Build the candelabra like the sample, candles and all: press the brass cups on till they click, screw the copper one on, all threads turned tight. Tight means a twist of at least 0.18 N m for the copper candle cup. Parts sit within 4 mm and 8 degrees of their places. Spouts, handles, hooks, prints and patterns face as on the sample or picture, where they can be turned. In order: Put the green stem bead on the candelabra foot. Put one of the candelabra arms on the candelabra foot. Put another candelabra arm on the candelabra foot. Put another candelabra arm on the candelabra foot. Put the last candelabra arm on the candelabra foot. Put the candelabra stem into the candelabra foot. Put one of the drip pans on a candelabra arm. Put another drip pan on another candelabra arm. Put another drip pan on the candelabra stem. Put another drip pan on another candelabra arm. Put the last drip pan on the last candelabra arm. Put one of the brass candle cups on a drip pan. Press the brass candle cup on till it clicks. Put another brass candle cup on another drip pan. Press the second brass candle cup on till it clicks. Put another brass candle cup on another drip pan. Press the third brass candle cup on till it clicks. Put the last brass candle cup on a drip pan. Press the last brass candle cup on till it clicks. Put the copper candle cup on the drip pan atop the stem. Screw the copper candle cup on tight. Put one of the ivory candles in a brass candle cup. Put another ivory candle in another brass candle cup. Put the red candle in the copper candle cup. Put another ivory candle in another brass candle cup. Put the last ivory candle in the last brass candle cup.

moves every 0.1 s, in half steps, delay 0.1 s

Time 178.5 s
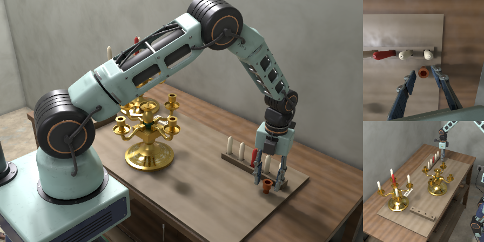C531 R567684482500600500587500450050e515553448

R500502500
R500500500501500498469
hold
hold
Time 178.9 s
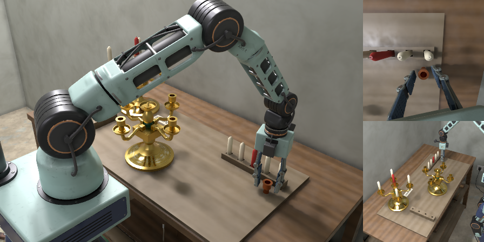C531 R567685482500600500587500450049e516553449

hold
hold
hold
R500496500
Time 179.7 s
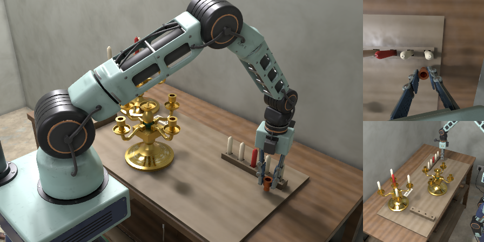C531 R567682483501600500588500453028e514551448

R484406507499464502500
R473406511499464502500
R462410517500462500500
R452418522500462500500
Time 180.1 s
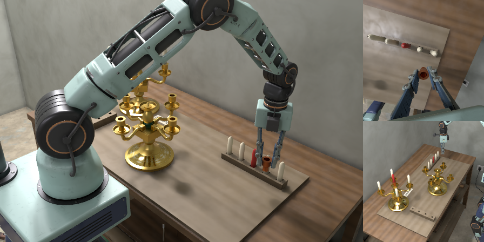C531 R564662484500600500597500477028e508539443

R443428528499462502500
R433436533500462503500
R425446536500462503500
R419456537499462502500
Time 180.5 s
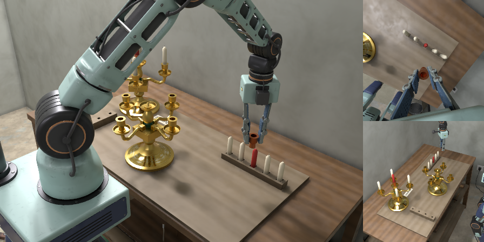C531 R552646490500600500600499506028e498528440

R417464540499462502500
R414470540499462502500e466476497
R414474540500464500500
R413474541502464501500
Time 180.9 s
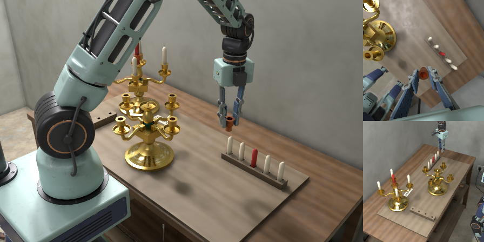C531 R534638499500600499594500534028e489521440

R413474541500462503500
R413474541499462502500
R413476541499462502500
R411474540502462501500
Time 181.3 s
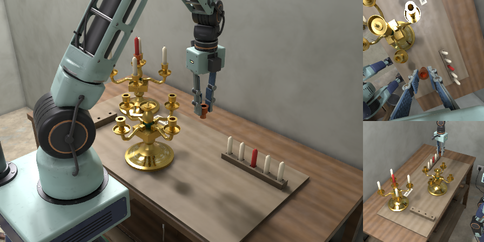C531 R515632508500600499581500559028e481517441

R414474540502462501500
R414474540502462501500
R413476541499462502500
R414476540499464502500
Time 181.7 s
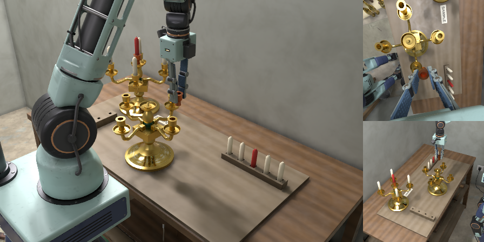C531 R496627517500600500560500580028e475515443

R417480540502464501500
R425490536502466501500
R445514524500472500500
R467536514499478502500
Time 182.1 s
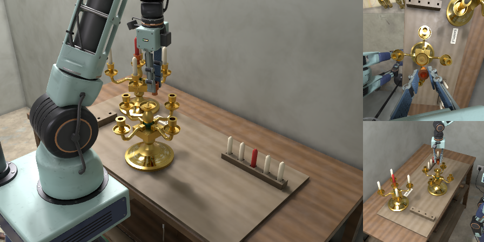C531 R479623526500600500537500593028e472515447

R486534507500486503500
R497522503502494501500
hold
hold
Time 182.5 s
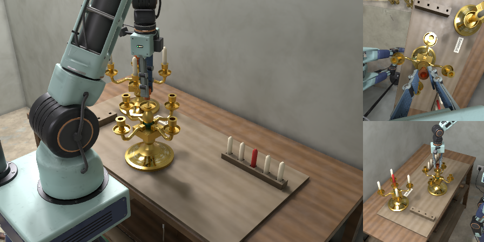C531 R474629528499600499526501597028e474518451

hold
hold
R500500500
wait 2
R501506498500498500500
R503514497
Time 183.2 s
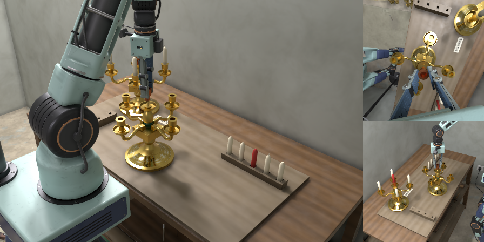C531 R474629528500600500526500597028e474518451

R503518497
R500516500
hold
R500502500
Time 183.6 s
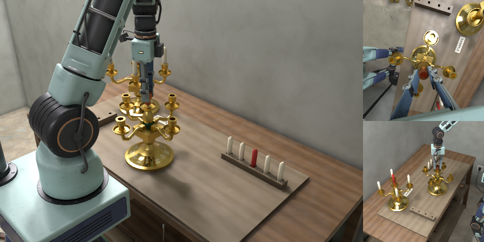C531 R475633528499600499525501597028e475518452

hold
hold
R500504500
R500510500500506500500
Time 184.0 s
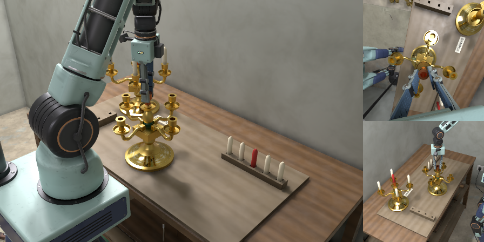C531 R475633527500600500525500597028e475518452

R500508500500542500500
R500502500500580500500
R500502500500598500500
R500504500500600500500
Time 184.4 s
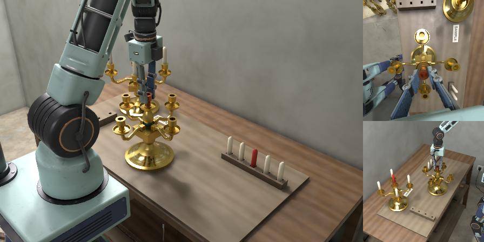C531 R475634527500600500561500579028e473518453

R500504500500602500500e482496506
R501502498500602500500
R501504498500602500500
R501504498498602499500
